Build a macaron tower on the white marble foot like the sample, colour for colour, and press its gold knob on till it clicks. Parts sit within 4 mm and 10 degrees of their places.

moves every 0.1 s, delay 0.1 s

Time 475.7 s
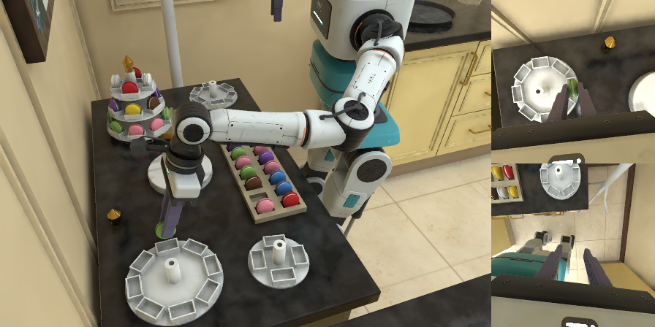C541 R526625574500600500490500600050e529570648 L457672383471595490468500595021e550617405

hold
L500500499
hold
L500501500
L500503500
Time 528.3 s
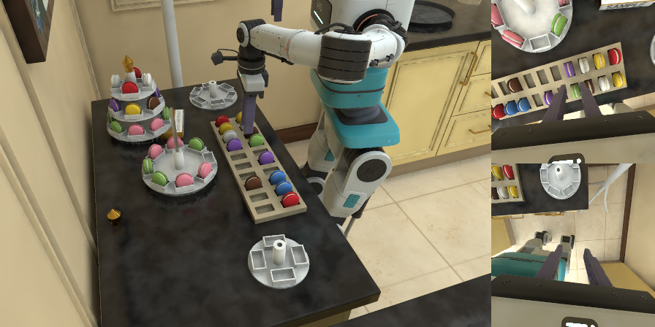C541 R526625574500600500490500600050e529569648 L504666473496600499477500597031e544583411

L514514505501492496500
L507510502501496498500
hold
hold
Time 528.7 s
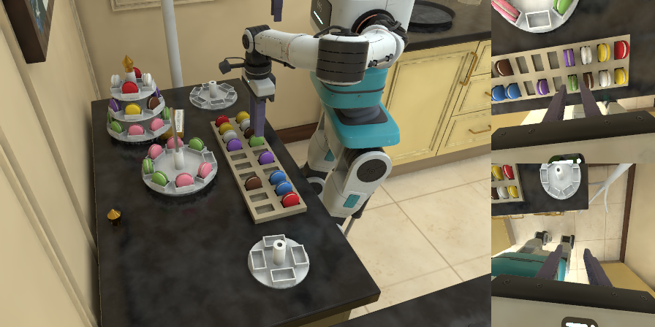C541 R526625574500600500490500600050e529570648 L508670474500600500469500595031e544585410

hold
L499509500
L499518500
L499521499
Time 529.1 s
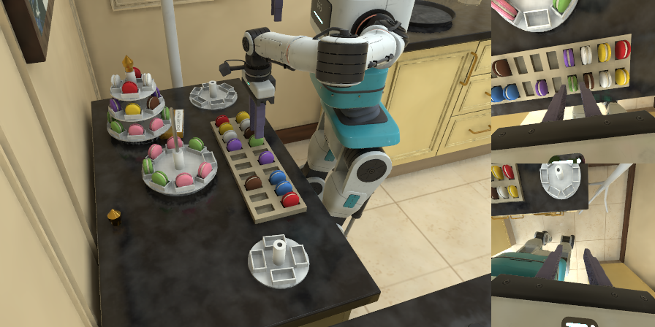C541 R526625574500600500490500600050e529570648 L508674475500600500469500595031e543587411

L499517500
L500510500
hold
hold
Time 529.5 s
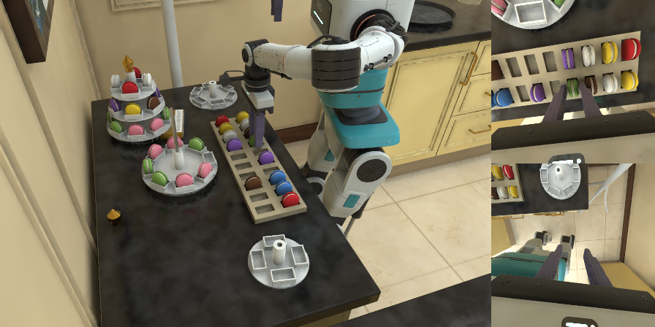C541 R526625574500600500490500600050e529570648 L508678474500600500469500595031e541589411

L500500500500500500486
hold
hold
hold
hold
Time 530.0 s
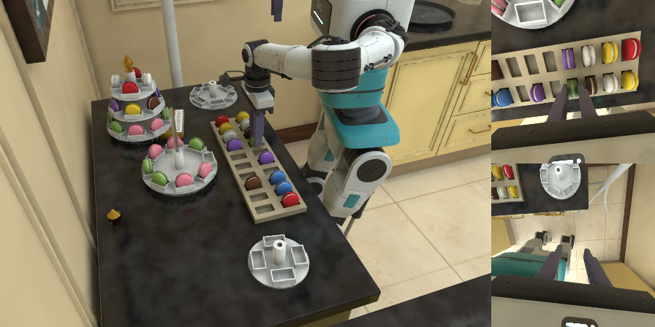C541 R526625574500600500490500600050e529570648 L508678474500600500469500595021e541589411

L499500500500500500494
hold
L500500500
hold
L500498500
L500489500
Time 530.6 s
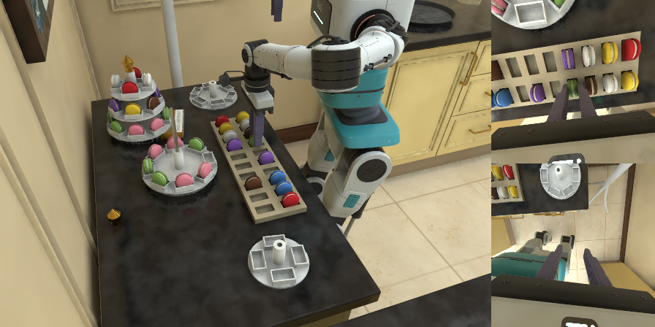C541 R526625574500600500490500600050e529570648 L508678474500600500469500595021e541589411

L499479500500501500500
L497471497499505501500e508487498
L493468495499510502500e510486497
L490476492499514502500e509493496
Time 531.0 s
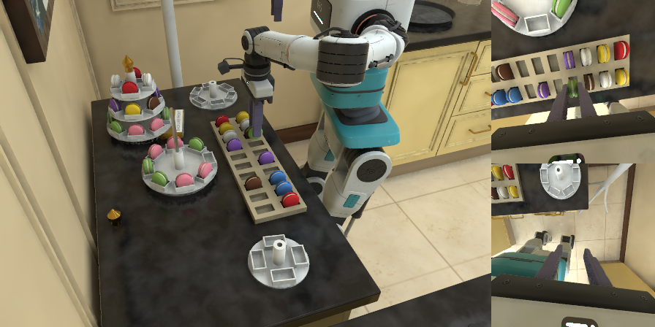C541 R526625574500600500490500600050e529569648 L506667473498600499477500597021e545584410

L488486491499516502500e507498496
L487493490500517503500e507501496
L487496490500518504500
L487497491500518504500
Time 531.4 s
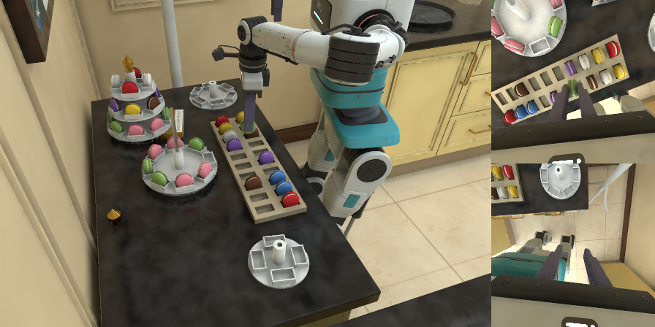C541 R526625574500600500490500600050e529569648 L501662469493600500503500600021e548584408

L487498491500517503500
L487498491500517503500
L487498491501517504500
L487498491501517504500
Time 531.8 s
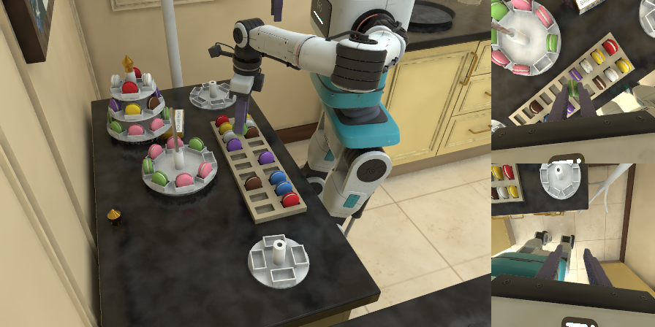C541 R526625574500600500490500600050e529570648 L495661465489599503529500596021e551587406

L487498491501517503500
L488498492501518503500
L488498492502518503500
L488498492502517503500
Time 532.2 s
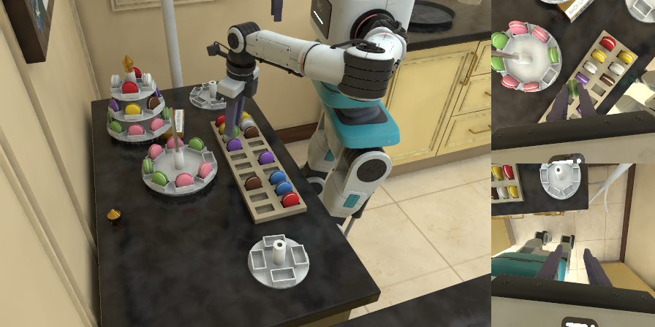C541 R526625574500600500490500600050e529570648 L490661462486599508551500586021e553589404

L488498491502517503500e504503498
L488498492502518503500e504501498
L488498492502518503500
L488498492502517503500
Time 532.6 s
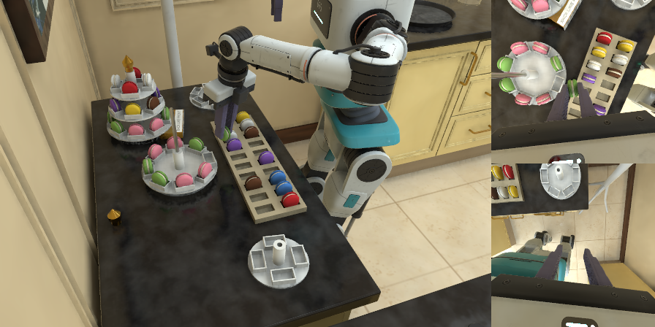C541 R526625574500600500490500600050e529569648 L484660458485598516574500567021e556591403

L488498492503517502500
L489500492503517502500
L489502492503518502500
L489507491503518502500
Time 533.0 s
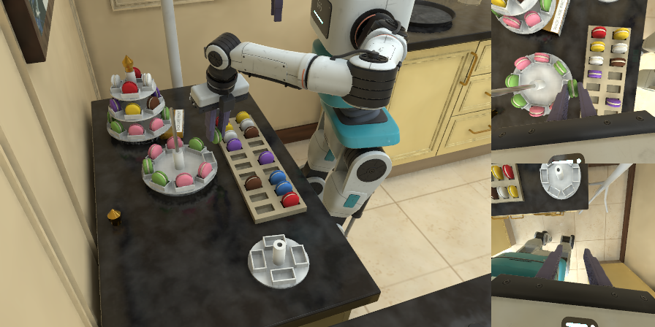C541 R526625574500600500490500600050e529569648 L479660454487596524589500546021e555593403

L489512492503516501500
L492517495502512501500
L496519497500507501500
L499513498500503501500
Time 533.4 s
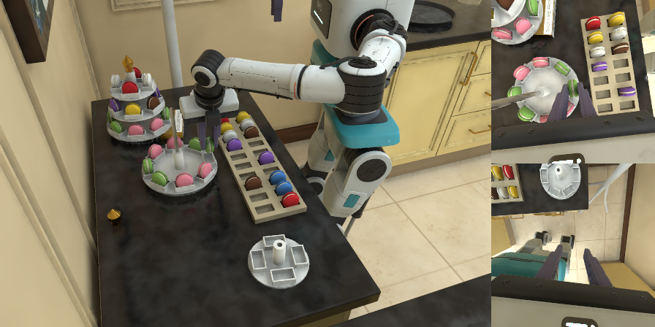C541 R526625574500600500490500600050e529569648 L476665452491595529596500529021e552595404

hold
hold
hold
L500505500500500499500
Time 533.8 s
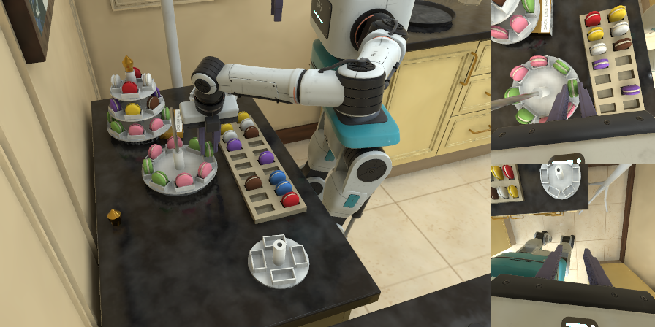C541 R526625574500600500490500600050e529569648 L476668451491595530596501528021e552596404

L499510500
L499512500
L500511500500500500510
L501507500
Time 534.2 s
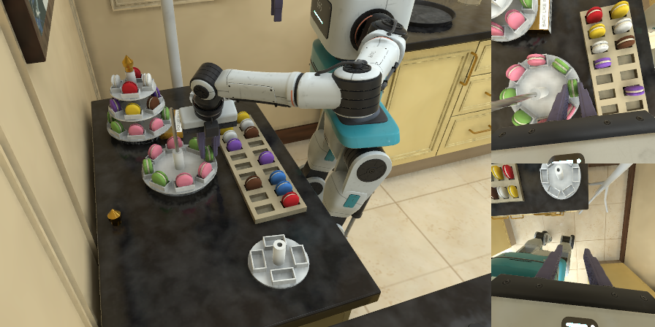C541 R526625574500600500490500600050e529569648 L475672451492595530596500528021e551597404

L500502500
hold
hold
hold
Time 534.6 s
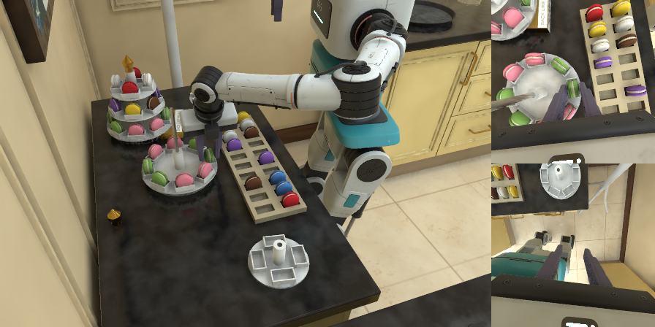C541 R526625574500600500490500600050e529569648 L476673451492595530596500528031e550598404

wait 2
L500490501e500493501
L503479503
L511475513
L519478524500500500513
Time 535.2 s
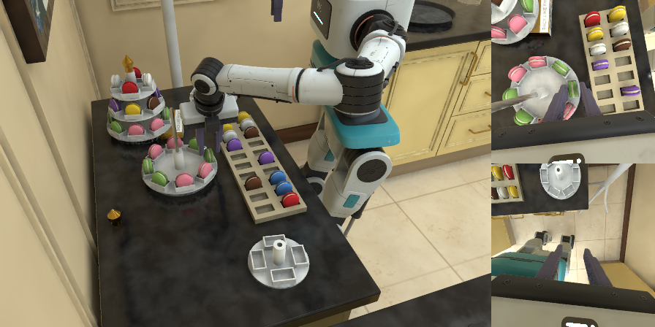C541 R526625574500600500490500600050e529570648 L478666454492595530596500528031e552595404

L523487535
L521496543501499500500
L512500549
L504500551e475490514
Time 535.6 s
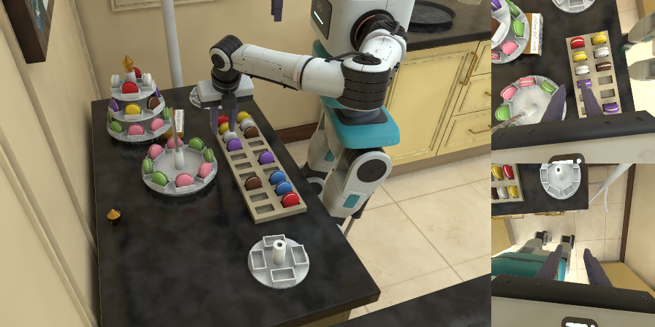C541 R526625574500600500490500600050e529570648 L486662472491595530596500529044e551593405

L498500551e469487520
L493500550501500500500
L491500550
L490500551501499501500
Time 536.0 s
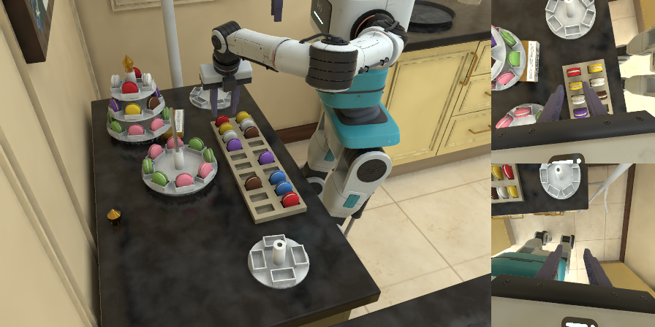C541 R526625574500600500490500600050e529570648 L483662494491595530596500529044e536588415

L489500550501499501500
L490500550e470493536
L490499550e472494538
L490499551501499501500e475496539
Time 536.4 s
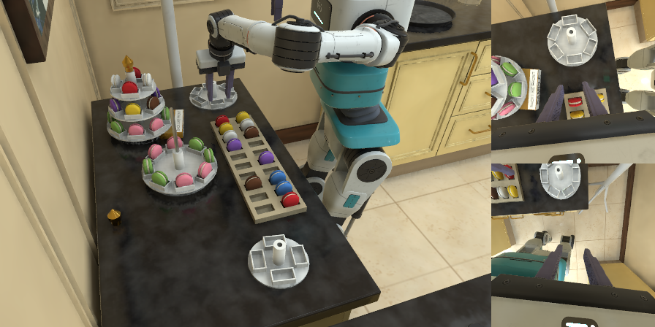C541 R526625574500600500490500600050e529569648 L479662516491595531596500530044e522586431

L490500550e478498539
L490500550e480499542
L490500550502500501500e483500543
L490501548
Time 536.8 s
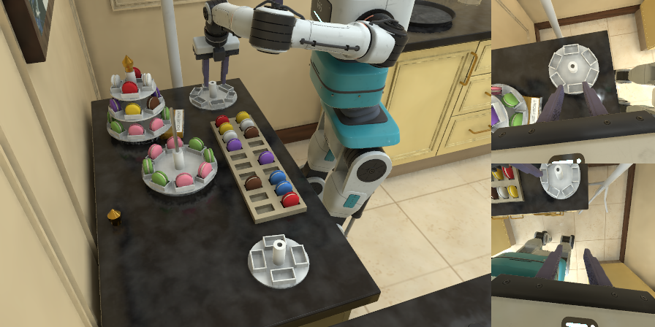C541 R526625574500600500490500600050e529570648 L474662539490594531595500530044e513585450

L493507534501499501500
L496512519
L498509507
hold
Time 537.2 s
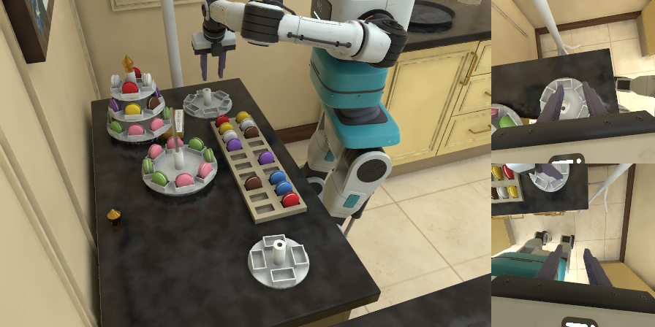C541 R526625574500600500490500600050e529570648 L472666549490594532595500531044e509587460

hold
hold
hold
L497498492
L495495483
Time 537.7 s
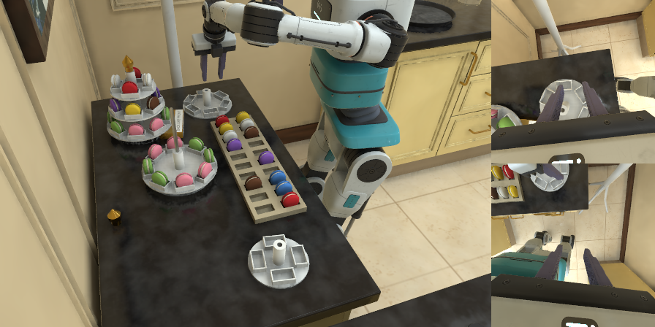C541 R526625574500600500490500600050e529570648 L472666549489594532595500531044e509587460

L493493474
L492494470
L494501476
L497509487
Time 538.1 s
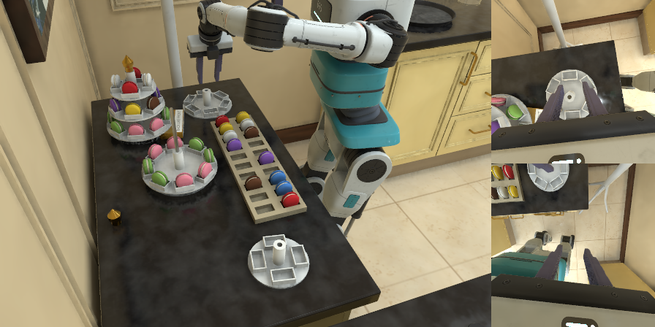C541 R526625574500600500490500600050e529570648 L469663537489594532595501531044e512588450

L499508495
hold
hold
L499507500
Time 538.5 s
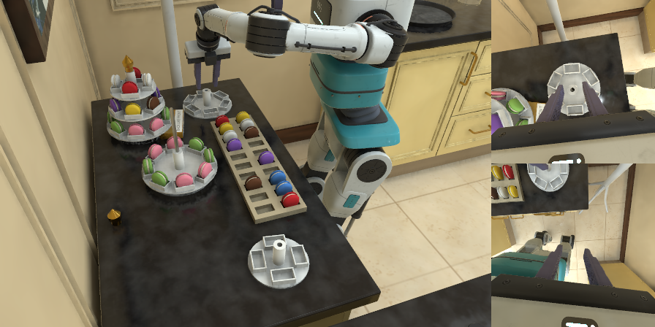C541 R526625574500600500490500600050e529570648 L468666535489594532595500531044e512589449

L498514499
L498520499
L499522500
L500520500
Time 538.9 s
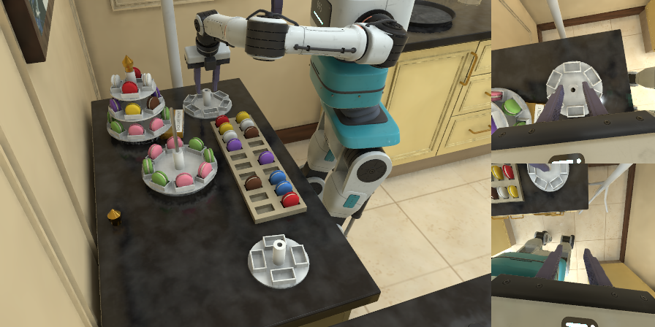C541 R526625574500600500490500600050e529570648 L468672535489594532595500531044e511593449

L500515500
L500508500
hold
hold
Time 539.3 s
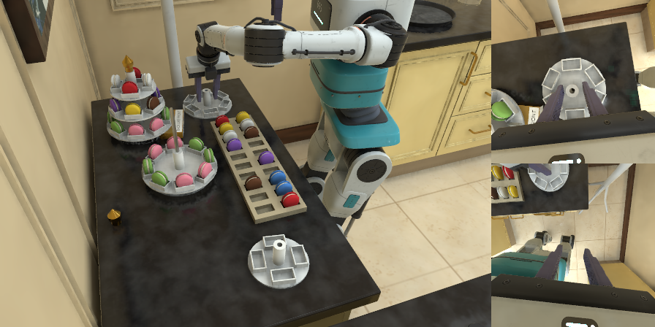C541 R526625574500600500490500600050e529570648 L468678535489594532595500531044e511595450

L500499500500500500460
L500499500500500500460
L500500500500500500460
L500500500500500500464
hold
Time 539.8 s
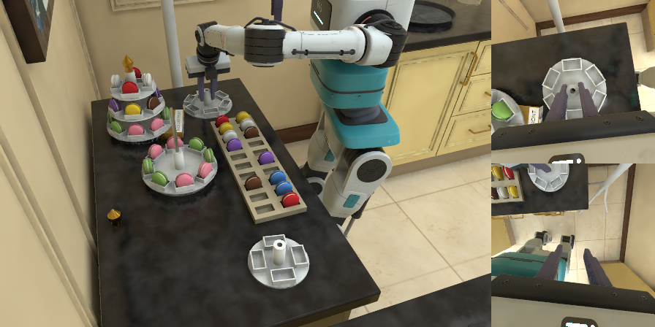C541 R526625574500600500490500600050e529570648 L468678535489594532595500531025e511595450

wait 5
L499490498
L499479495500499500500
L498467487500495500500
L496461478500491500500e512476482
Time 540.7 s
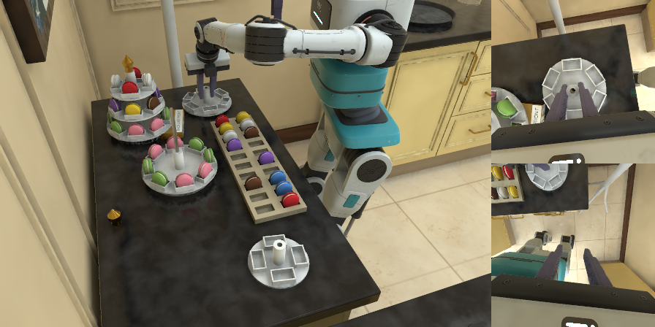C541 R526625574500600500490500600050e529570648 L468672533489594532595500533025e512591447

L495462468500488500500e515476478
L494466463500486500500e518480474
L494467460500485500500e520482474
L494467460500485499500
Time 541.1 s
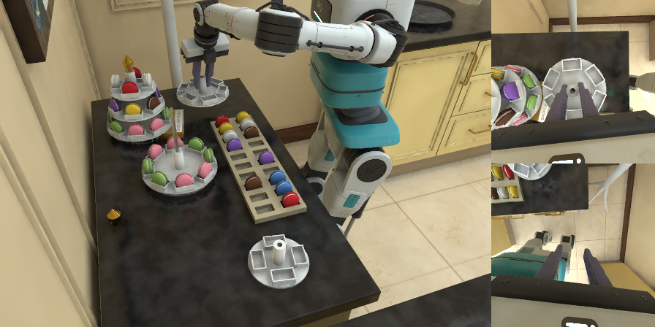C541 R526625574500600500490500600050e529570648 L465656519482594529587501550025e520581436

L494467460500485499500
L494467461500485500500
L494467460500485500500
L494467460500484500500
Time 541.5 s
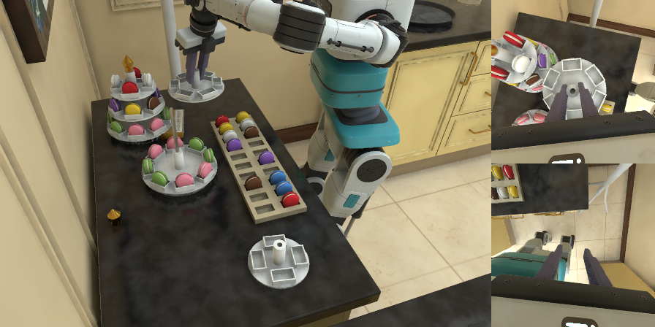C541 R526625574500600500490500600050e529570648 L463641501477594525573500569025e529576427

L494468459499484500500
L494469458499485500500e518488489
L493473456500485500500e518491489
L493478453500484500500e517495489
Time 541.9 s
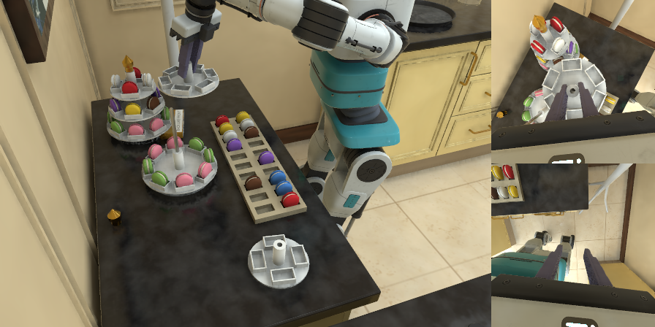C541 R526625574500600500490500600050e529569648 L460629485472594519557500582025e535573422

L493485451500484500500
L493489450499484500500
L493494449499485500500
L493498451500486501500
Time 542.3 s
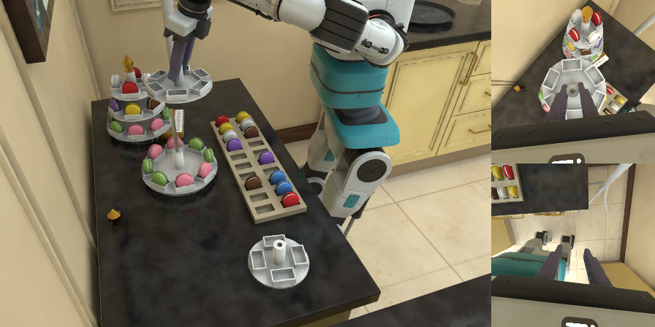C541 R526625574500600500490500600050e529570648 L457621461468594511533500594025e543573416

L495504461500489501500
L497507475499492500500
L498505489
hold
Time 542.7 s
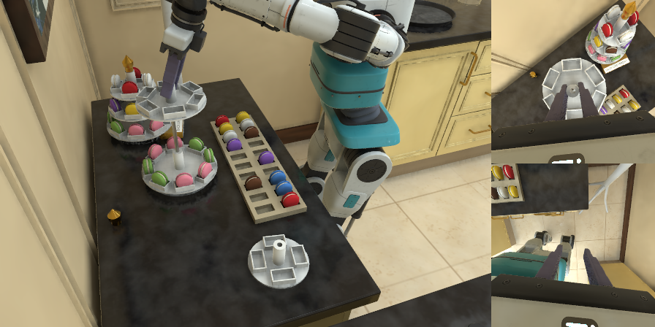C541 R526625574500600500490500600050e529570648 L455623446466594506518500598025e546575413

hold
L501499500
L501500500
L500503500
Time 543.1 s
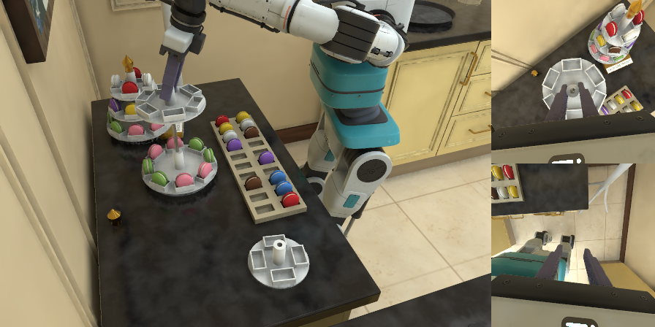C541 R526625574500600500490500600050e529570648 L455623446466594506518500598025e546575413

L500506500
L501509499501499500500
L501511500e502501498
L500516500500500500500
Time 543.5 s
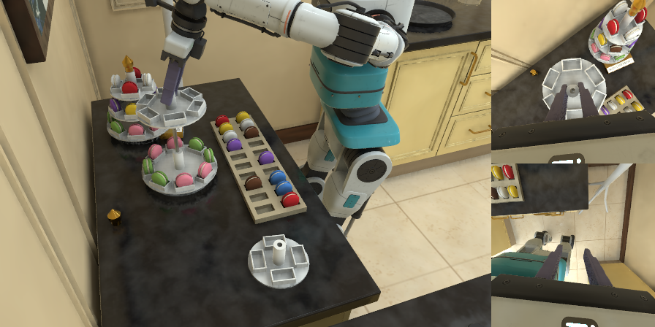C541 R526625574500600500490500600050e529570648 L455627446466594506517500598025e546576413

L500521500
L500528500
L500532500
L500535500
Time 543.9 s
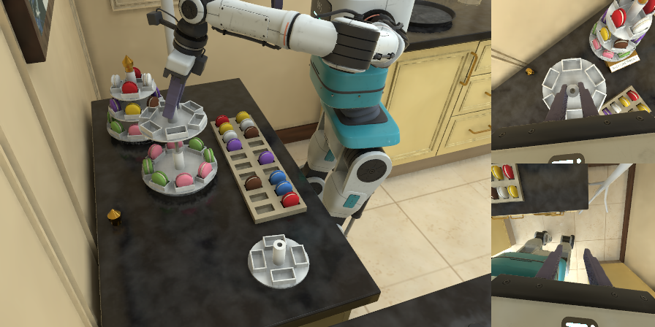C541 R526625574500600500490500600050e529570648 L455639446466594506517500598025e546580411

L501534500
L501532499
L500529500e499507498
L500522500
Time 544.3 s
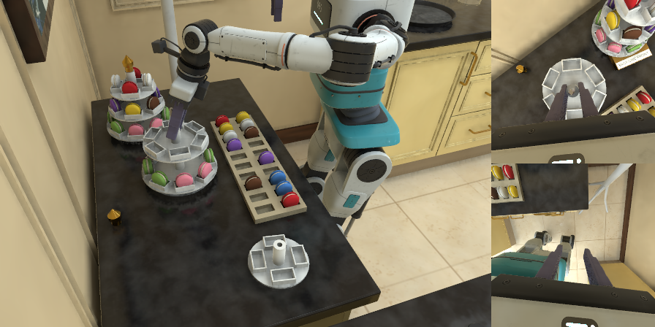C541 R526625574500600500490500600050e529570648 L455654446466594506518500598025e546585409

L501513500
L501506500
hold
hold
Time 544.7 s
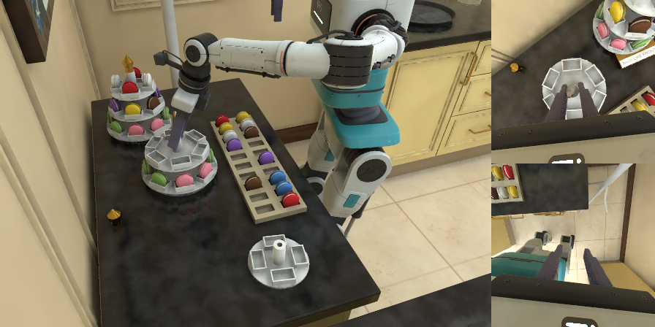C541 R526625574500600500490500600050e529569648 L455658446466594506518500598025e545586409

hold
L500499500500500500515
hold
hold
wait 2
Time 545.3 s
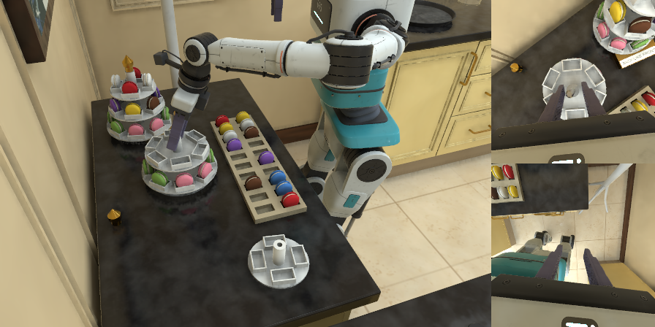C541 R526625574500600500490500600050e529569648 L455657446466594506518500598040e545586409

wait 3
L507493499
L515485497
L522477495
L526475497500499500491
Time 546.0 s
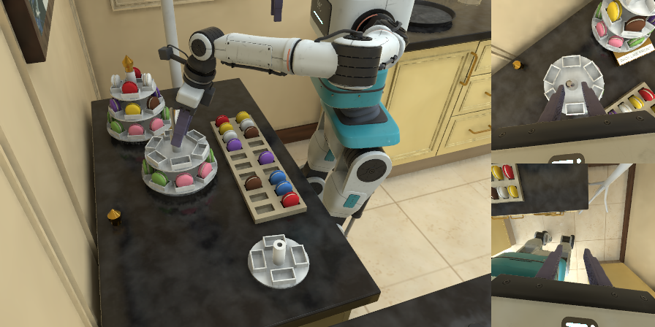C541 R526625574500600500490500600050e529569648 L461651445466594506518500598040e551585406

L526484506500496499500
L526498515500491498500
L527512523500487498500e503495500
L530522528500485499500
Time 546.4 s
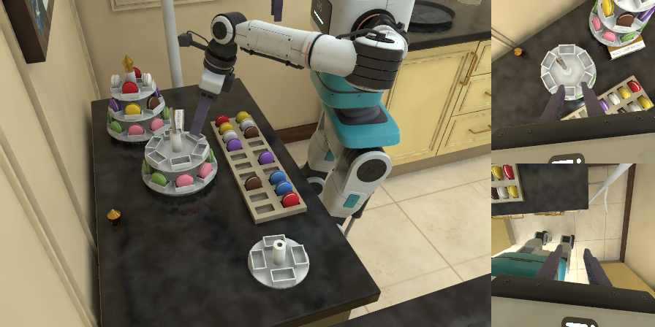C541 R526625574500600500490500600050e529569648 L473649450467594502505500600031e556584405

L531526530500484499500
L531526530500483498500
L530526530500483498500
L528526529501484499500e477494515
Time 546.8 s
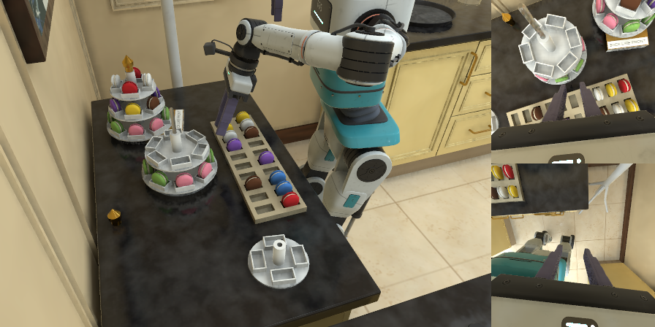C541 R526625574500600500490500600050e529569648 L486661464469595493480501598031e550582408

L520525520501489499500e481497512
L511521510501494499500
L504512504
L501504501
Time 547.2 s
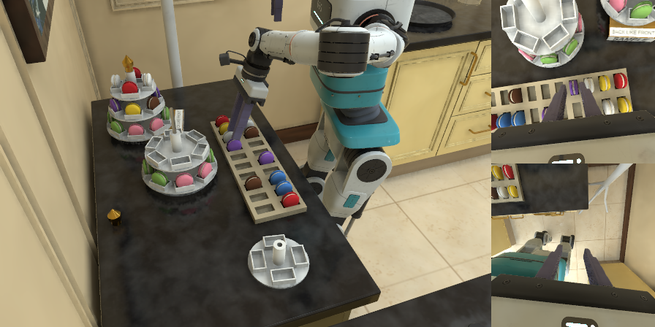C541 R526625574500600500490500600050e529570648 L492669469470595490469500595031e543582412

hold
hold
L500509499
L500519499
L500521500
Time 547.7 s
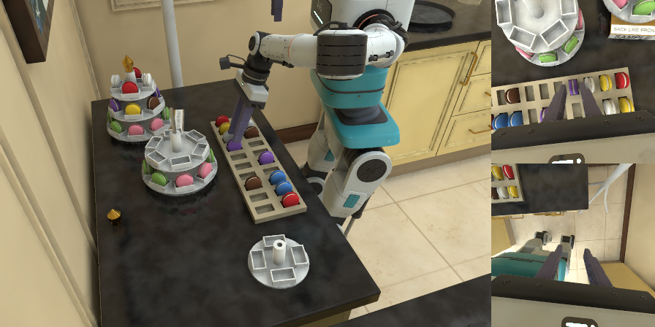C541 R526625574500600500490500600050e529570648 L492672469471595491469500595031e543583412

L500518500
L500511500
hold
hold
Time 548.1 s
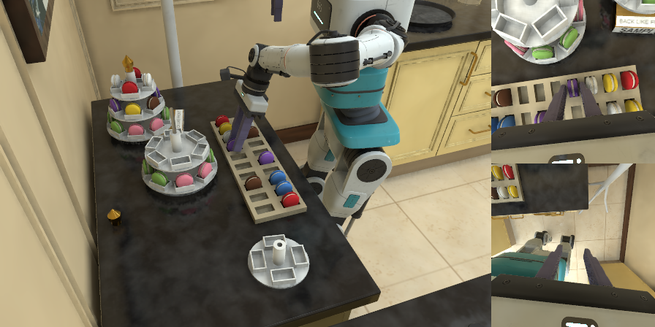C541 R526625574500600500490500600050e529570648 L492679469471595491469500595031e541587412

L500499500500500500486
hold
hold
hold
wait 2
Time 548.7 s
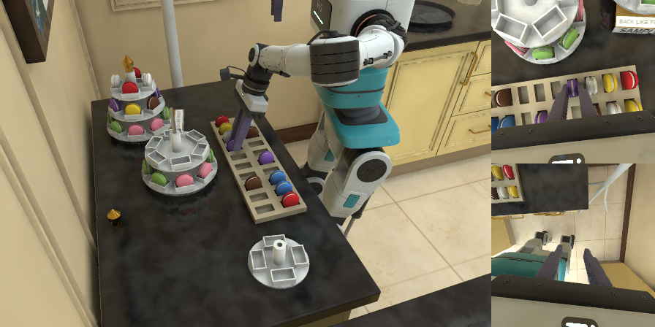C541 R526625574500600500490500600050e529570648 L492678469471595491469500595021e541587412

hold
L500500500500500500494
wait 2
L500490500
L500478500e507488499
L497467498500504500500e513485497
L493463496500509500500e517488494
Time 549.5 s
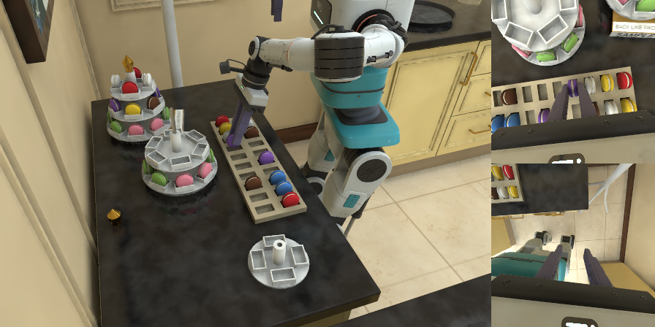C541 R526625574500600500490500600050e529570648 L492672469470595491470500596021e542584412

L488468495500513500500
L486477494500516500500
L485484493500518500500
L485487493500518500500
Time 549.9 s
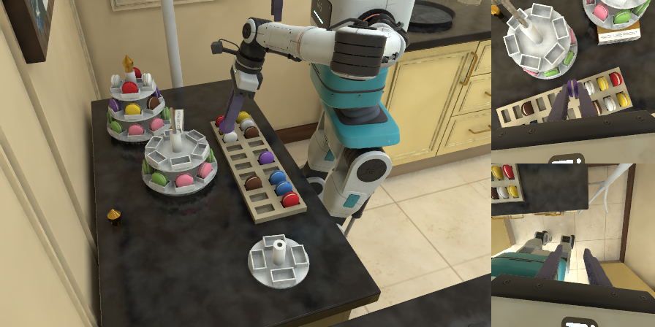C541 R526625574500600500490500600050e529569648 L486659466469595499495500600021e551582408

L485488493500518500500
L485488493499518500500
L485489493499518500500
L485489493500518501500
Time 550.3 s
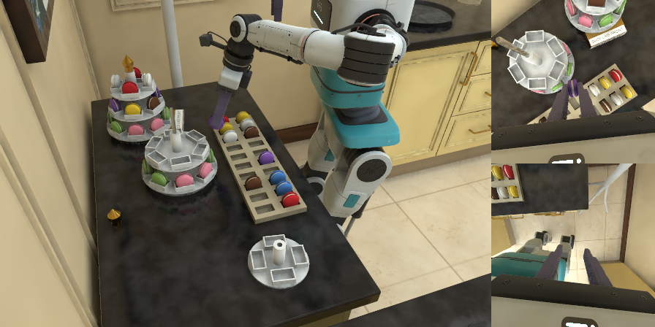C541 R526625574500600500490500600050e529569648 L479653463470595506522500598021e553583406

L486489493500518501500
L486488493500518500500e499498501
L486489493500518500500
L486491493500518500500
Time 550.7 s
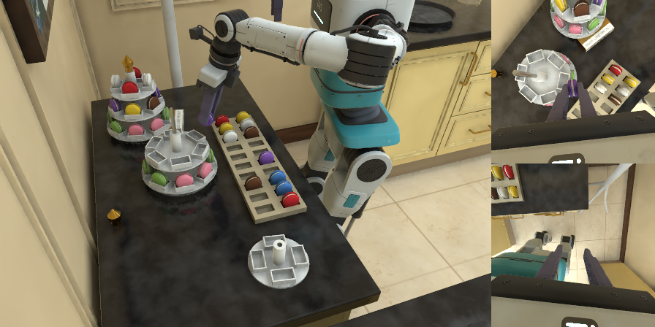C541 R526625574500600500490500600050e529569648 L473648460473595515548500588021e553583406

L487497493499518500500
L487503493499517501500
L490512495500512500500
L494517497500507500500
